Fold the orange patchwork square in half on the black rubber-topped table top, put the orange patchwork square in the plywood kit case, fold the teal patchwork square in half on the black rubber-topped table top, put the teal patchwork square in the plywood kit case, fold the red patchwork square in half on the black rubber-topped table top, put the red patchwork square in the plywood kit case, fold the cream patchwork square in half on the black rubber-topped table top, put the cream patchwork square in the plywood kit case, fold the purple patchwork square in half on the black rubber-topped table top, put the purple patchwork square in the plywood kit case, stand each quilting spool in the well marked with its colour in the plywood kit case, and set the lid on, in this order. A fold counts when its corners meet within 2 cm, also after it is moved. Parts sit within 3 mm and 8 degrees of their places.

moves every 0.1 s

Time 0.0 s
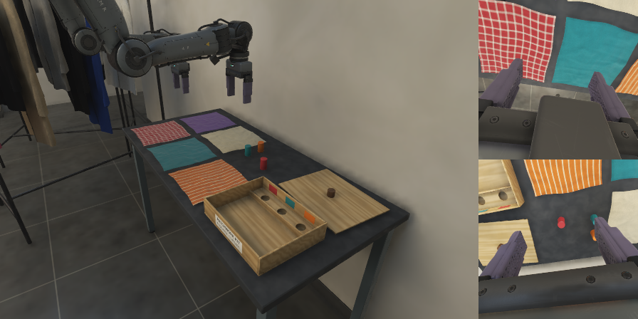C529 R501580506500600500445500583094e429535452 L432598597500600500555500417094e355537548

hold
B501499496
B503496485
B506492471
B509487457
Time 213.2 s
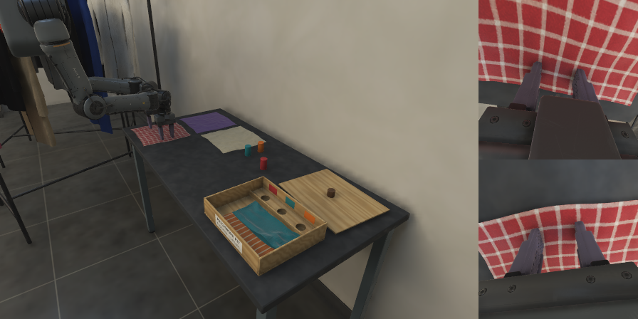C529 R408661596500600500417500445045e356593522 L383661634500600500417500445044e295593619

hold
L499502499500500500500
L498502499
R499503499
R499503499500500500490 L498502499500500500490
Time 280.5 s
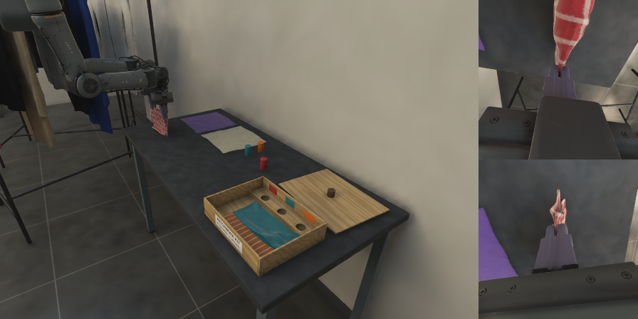C529 R407633597500600500417500445003e356572523 L383633634500600500417500445002e296572617

R499484499 L497485498
R499487499 L498487499
R499491499 L499489500
R500495499
L499499499
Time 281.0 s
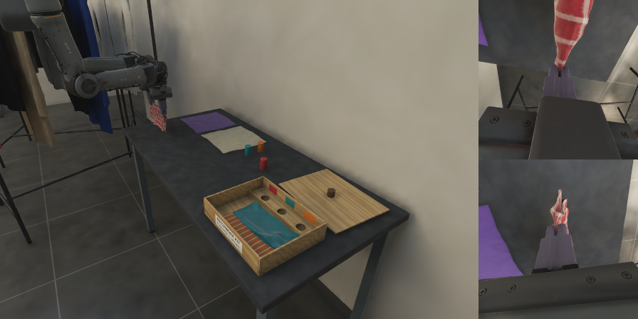C529 R407628596500600500417500445003e354572522 L382628634500600500417500445002e295572614

hold
L500500500
hold
hold
hold
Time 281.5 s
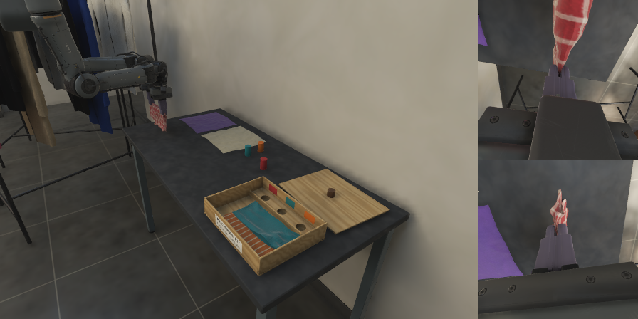C529 R407628596500600500417500445003e355572522 L382628634500600500417500445002e295572614

hold
hold
hold
hold
hold
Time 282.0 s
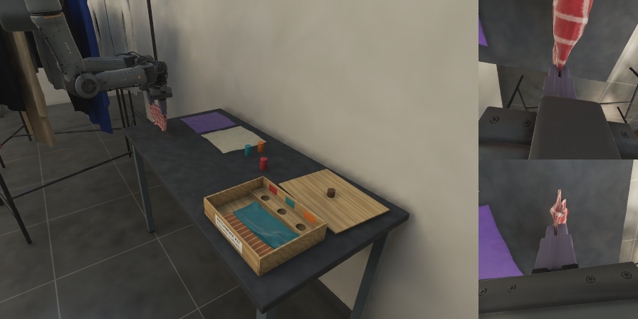C529 R407628596500600500417500445003e355572522 L382628634500600500417500445002e295572614

Le496501502
hold
hold
Le497500504
hold
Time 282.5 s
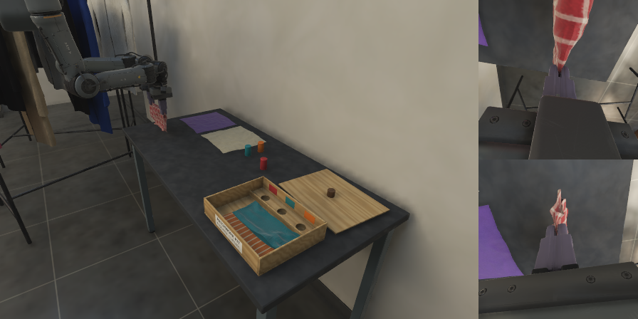C529 R407628596500600500417500445003e355572522 L382628634500600500417500445002e294572615

hold
hold
Le503500505
R502499500500499500500 L501499499500499500500
R506498499500496500500 L501498495501496500500
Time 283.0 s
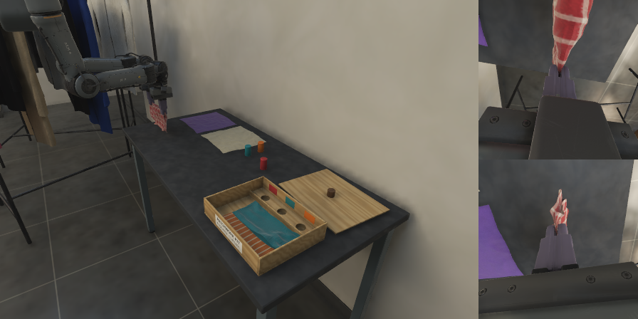C529 R408627596500600500417500444003e355572523 L382627633500600500417500444002e294572617

R511496499500493500500 L502496493501494500500
R514495499500491500500 L504494491500492500500
R516494499500490500500 L505493488499490500500
R518493499500489500500 L505493486500488500500
R519492499500488500500 L505493485500487500500
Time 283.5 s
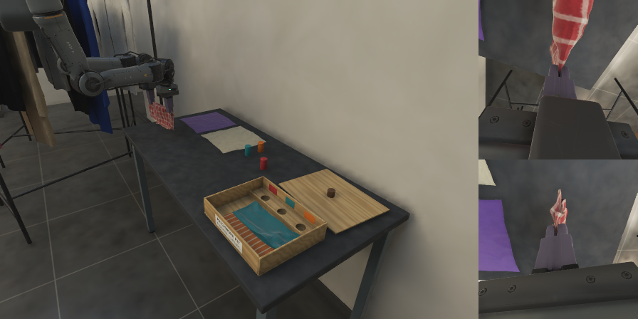C529 R416624595500600500429500429003e358571526 L384624627500600500429500429002e296572618

R520492499500487500500 L506493485500487500500
R520492499500487500500 L508492484500487500500
R520491499500487500500 L507492483500487500500
R519492500500486500500 L507492482499487500500
R519492501500486500500 L508492483499487500500
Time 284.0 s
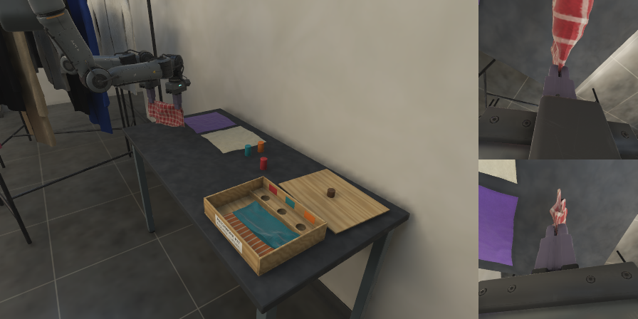C529 R427620595500600500450500413003e364568531 L388620618500600500449500414002e300571618

R519492501500487500500 L509492483500487500500e515495503
R517492501500488500500 L509492483500487500500
R515493501500488500500 L508493483500488501500
R514493501500489499500 L507493484500489501500
R512494500500491499500 L507494487500490500500
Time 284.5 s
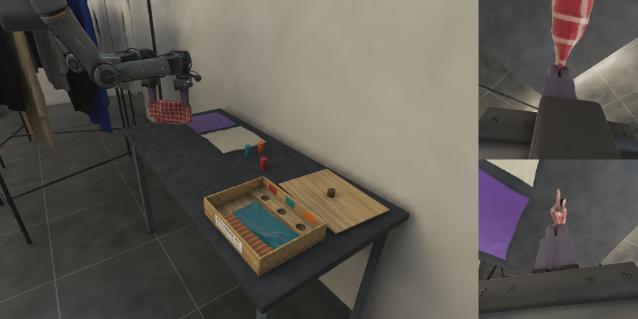C529 R436616596500600500471500404003e371565535 L393616609500600500471500404002e307568619

R510495500500492500500 L507495489500492500500
R507497501500493501500 L505496491500494500500
R504497501
R501499500
hold
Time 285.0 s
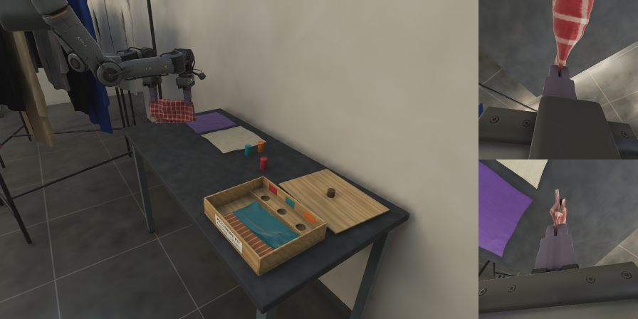C529 R438614596500600500478500402003e374563537 L395614606500600500477500403002e310567618

hold
hold
L500500500500499500500 B503496496
B507489489
B511481481
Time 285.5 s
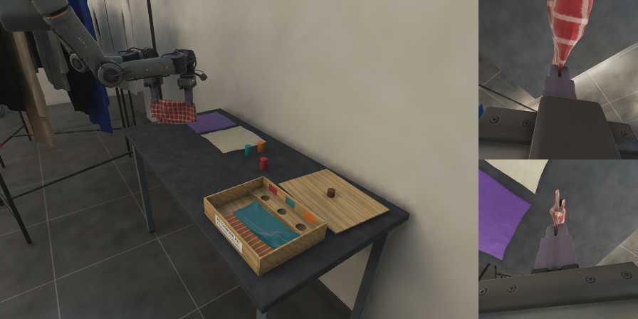C529 R442614592500600500476500403003e376563535 L399615602500600500476500403002e313567617

B514474474
B518468467
B522462461
B525457455
B527452451
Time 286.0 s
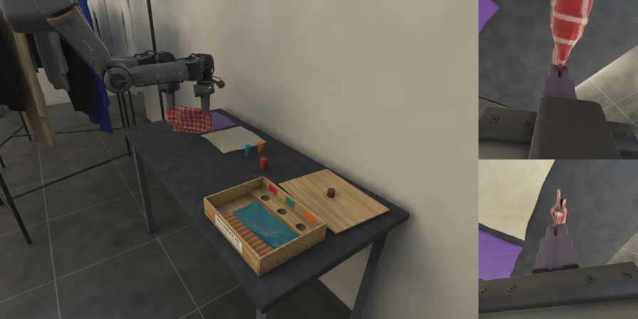C529 R467614559500600500462500408003e391563515 L425614576500600500462500407002e340567604

B529447447
B531443443
B532441441
B532440439
B530438438
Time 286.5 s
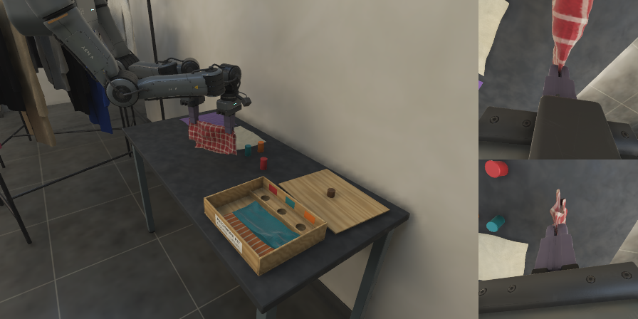C529 R494614503500600500442500418003e410563478 L457614529500600500442500418002e380567576

B528438439
B528439440
B529442442
B529446445
B528450449
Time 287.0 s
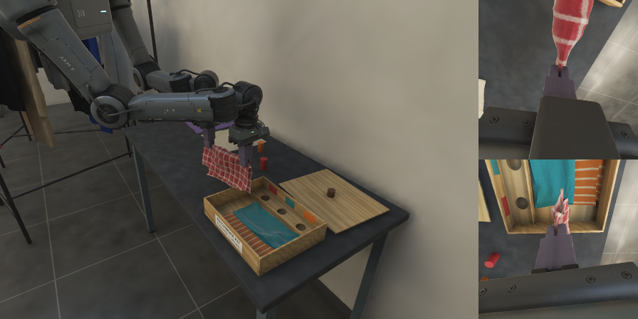C529 R507614442500600500426500433003e419563435 L477614475500600500426500433002e412567537

B526454454
B523460459
B520466465
B516472471
B512479478
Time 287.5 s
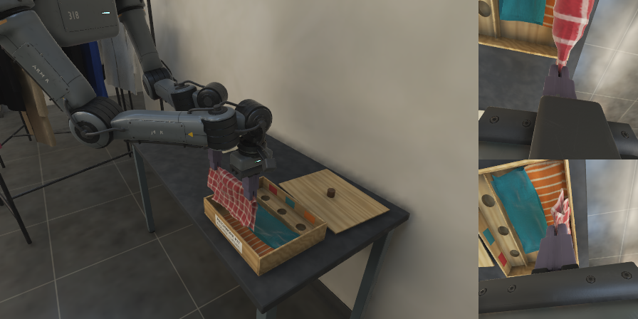C529 R509614403500600500417500444003e421563407 L484614440500600500417500444002e430567509

B508486485
B505493493
hold
hold
hold
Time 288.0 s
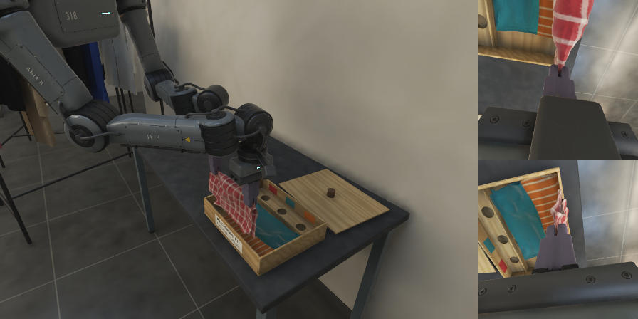C529 R508614398500600500416500446003e421563401 L484614436500600500416500446002e432567503

hold
hold
hold
hold
hold
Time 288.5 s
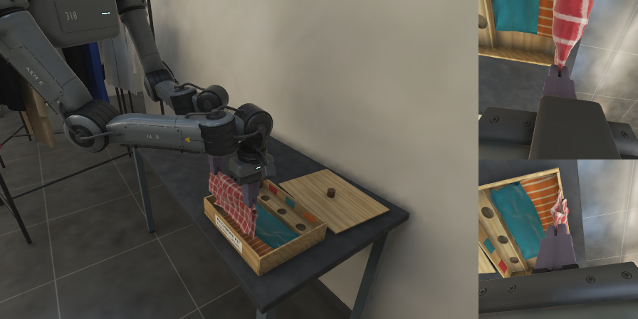C529 R508614398500600500416500446003e421563401 L484614436500600500416500446002e432567503

hold
hold
hold
hold
hold
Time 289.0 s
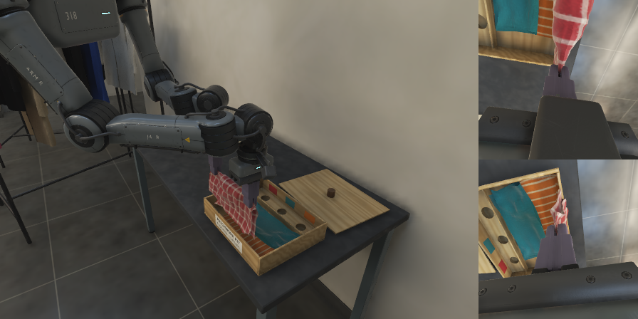C529 R508614398500600500416500446003e421563401 L484614436500600500416500446002e432567503

hold
hold
hold
R499500502500504500500 L504500505500504500500
R499500504500508500500 L509500510500508500500
R498500506500510500500 L512500513500510500500
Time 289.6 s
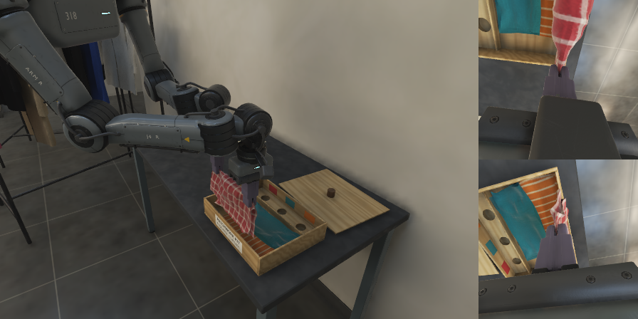C529 R508614399500600500413500451003e420564402 L486614438500600500413500451002e432568504

R498500506500511500500 L514500514500511500500
R497500507500513500500 L516500515500513500500
R497500508500514500500 L518500516500515500500
R497500510500515500500 L519500517500515500500
R496500511500516500500 L520500516500515499500
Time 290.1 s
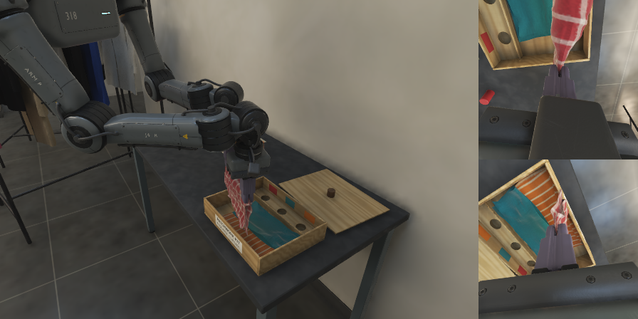C529 R506614403500600500403500474003e418565403 L495614446500600500403500474002e432568506

R496500511500516500500 L520500516500516499500
R496500512500515500500 L519500515500516500500
R496500512500515500500 L519500514500515500500
R496501512500515500500 L519500513500514500500
R497501512500513500500 L518500511500513500500
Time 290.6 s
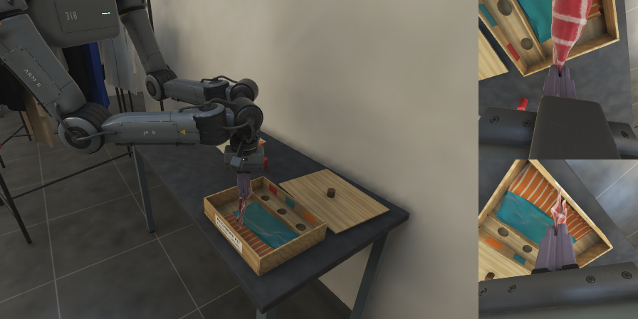C529 R504615410500600500400500504003e415566405 L506615454500600500400500503002e434568506

R497500512500512500500 L516500509500512499500
R497499510500511500500 L514500508500511499500
R497500509500508500500 L510500506500509500500
R499501505500504500500 L506500503500505500500
R500500501
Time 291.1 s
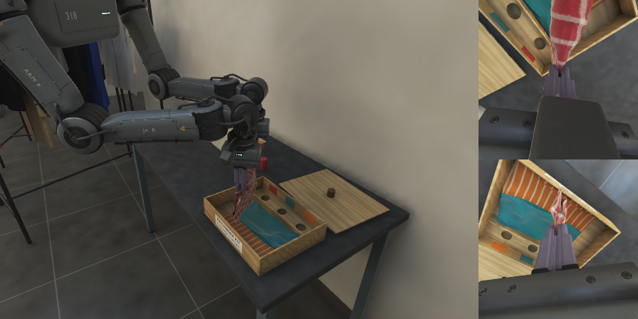C529 R503615415500600500402500521003e413567406 L512615458500600500402500521002e436567506

hold
hold
hold
B498499506
B495498516
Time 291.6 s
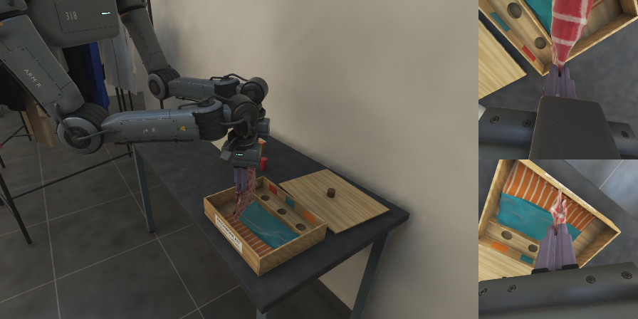C529 R503614415500600500402500520003e413567406 L512614459500600500402500521002e436567506

B491496528
B487495538
B484493548
R499501500500501500500 B481491556
B479490563
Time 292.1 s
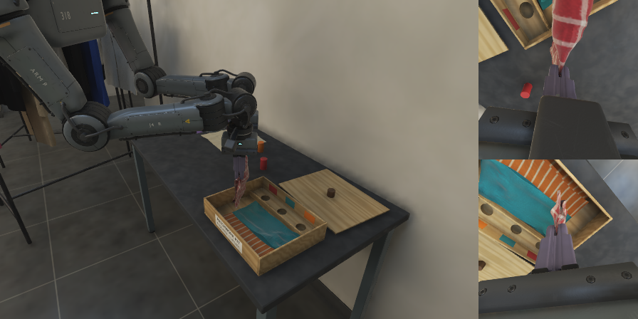C529 R501614432500600500400500505003e414567409 L503614477500600500400500505002e420567511

R499500500 B477489569
B476489574
B476488577
B475488577
B475488575
